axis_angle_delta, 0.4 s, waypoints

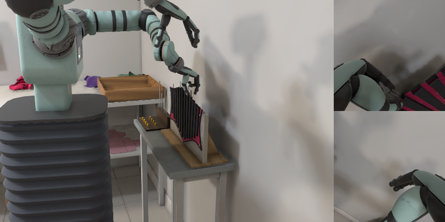R 359 -336 483, 0 0 -100, 100 0 0, 81, tips 13 -10 103, 18 89 104, 3 90 105. L 487 37 253, 8 6 -99, -97 -24 -9, 10, tips 12 -23 104, 13 -54 105, 6 -37 60. Base. Camera 201 -1249 581, 14 95 -29, 99 -15 0

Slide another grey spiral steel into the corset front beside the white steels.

right rotation: -0.83 0.56 -0.02 0.1; thumb: 0.0 0.0 0.0
left position: -0.1 0.8 3.8; gripper: 0.9; thumb: 0.0 -0.2 0.0; index: 0.0 0.0 0.0; middle: 0.0 0.0 0.2
base: 0.0 0.0 0.0
